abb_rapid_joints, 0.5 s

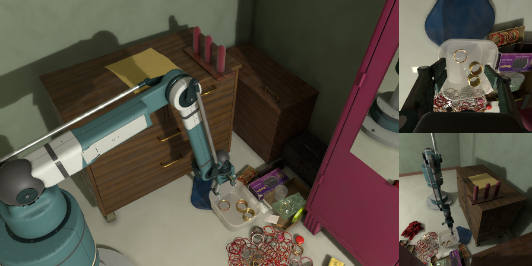R joints 41 84 167 0 80 -86, 687 -563 194, 13 -11 -99, 70 -70 17, 108. Torso joints 13. Camera -482 -645 1807, 69 14 -71, 20 -98 1
MoveAbsJ [40.6,83.8,166.7,0.1,80.4,-85.5], vmax, fine, tool0;
g_MoveTo 108.0;
Set_torso [13.0];

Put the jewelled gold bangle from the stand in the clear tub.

MoveAbsJ [40.6,81.0,166.3,0.1,80.4,-85.5], vmax, fine, tool0;
g_MoveTo 110.4;
